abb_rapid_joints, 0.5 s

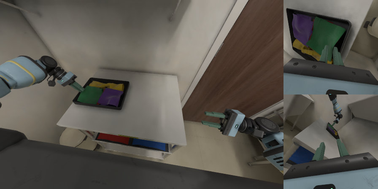R joints 30 59 -19 99 146 -67 25, 419 -258 109, 9 99 -6, 51 1 86, 39. L joints 104 58 -97 51 126 -81 -14, 548 477 57, 0 -51 -86, 1 86 -51, 16. Torso joints 432. Base. Head 8 50. Camera 176 11 519, 64 9 -76, 15 -99 0
T_ROB_R: MoveAbsJ [29.5,58.8,-19.0,98.8,145.9,-67.0,25.4], vmax, fine, tool0;
T_ROB_R: g_MoveTo 39.5;
T_ROB_L: MoveAbsJ [104.3,57.6,-96.6,50.9,126.1,-81.2,-13.9], vmax, fine, tool0;
T_ROB_L: g_MoveTo 16.3;
Set_torso [432.3];
Set_base [0.0,0.0,0.0];
Set_head [8.4,49.6];

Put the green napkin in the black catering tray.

T_ROB_L: MoveAbsJ [108.9,58.7,-94.8,48.1,123.8,-87.5,-14.0], vmax, fine, tool0;
T_ROB_L: g_MoveTo 34.7;
Set_base [0.0,-0.1,0.0];
